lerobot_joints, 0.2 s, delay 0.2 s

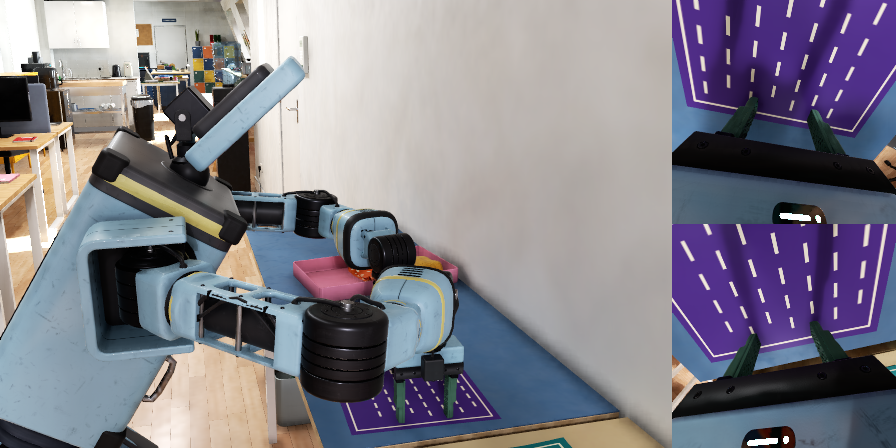R joints 122 55 -97 112 87 -84 -30, 483 -270 13, 0 -1 -100, 100 -6 0, 70. L joints 117 1 -90 81 85 -88 -13, 490 -70 13, 0 -2 -100, -100 6 0, 70. Torso joints 329. Base. Camera 129 -1171 589, 22 94 -26, 97 -23 -1
{"right_j1.pos": 122.3, "right_j2.pos": 55.0, "right_j3.pos": -97.1, "right_j4.pos": 111.5, "right_j5.pos": 87.2, "right_j6.pos": -83.8, "right_j7.pos": -29.7, "right_grip.pos": 64, "left_j1.pos": 116.5, "left_j2.pos": 1.3, "left_j3.pos": -89.7, "left_j4.pos": 81.2, "left_j5.pos": 84.5, "left_j6.pos": -88.5, "left_j7.pos": -13.4, "left_grip.pos": 64, "t1.pos": 328.5, "forward.pos": 0.0, "left.pos": 0.0, "turn_left.pos": 0.0}

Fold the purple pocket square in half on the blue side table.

{"right_j1.pos": 121.8, "right_j2.pos": 54.7, "right_j3.pos": -97.6, "right_j4.pos": 111.3, "right_j5.pos": 86.7, "right_j6.pos": -83.7, "right_j7.pos": -29.6, "right_grip.pos": 51, "left_j1.pos": 116.0, "left_j2.pos": 1.4, "left_j3.pos": -90.0, "left_j4.pos": 80.8, "left_j5.pos": 84.5, "left_j6.pos": -88.3, "left_j7.pos": -13.8, "left_grip.pos": 51, "t1.pos": 328.1, "forward.pos": 0.0, "left.pos": 0.0, "turn_left.pos": 0.0}
